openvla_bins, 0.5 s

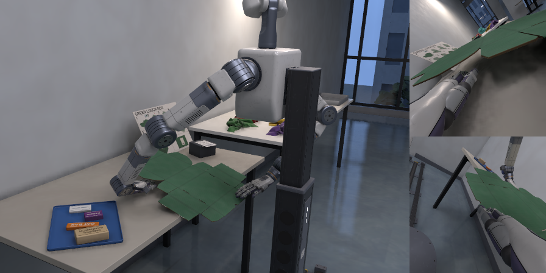R 243 315 1901, -26 95 15, -86 -16 -48, 29, tips 56 104 75, 27 143 97, 4 154 102, -18 145 97, -40 123 85. L -278 291 1811, 10 79 60, -29 60 -75, 29, tips 55 -104 74, 27 -143 97, 5 -153 102, -17 -144 97, -40 -123 85. Base. Camera 1509, 3 -96 -26

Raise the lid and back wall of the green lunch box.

118 91 121 128 133 130 79 128 128 128 128 128 128 128 128 128 128 129 128 128 128 129 134 126 137 134 129 127 77 128 128 128 128 128 128 128 128 128 128 128 128 128 128 128 128 128 128
